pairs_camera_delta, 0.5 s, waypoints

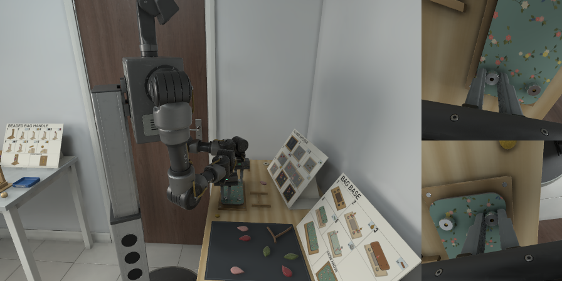R 72 273 1199, 2 94 34, -100 2 0, 19. L 152 215 1353, 2 94 35, -100 2 1, 18. Base. Camera 714, -2 -94 -34

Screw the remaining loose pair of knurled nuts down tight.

R: position x=+0 y=+0 z=+1 rotation rx=+1.5 ry=+66.5 rz=+23.9 grip=-19 | L: position x=+0 y=+0 z=+0 rotation rx=+1.4 ry=+66.0 rz=+24.3 grip=-18 | base forward=+0 left=+0 turn_left=+0.0
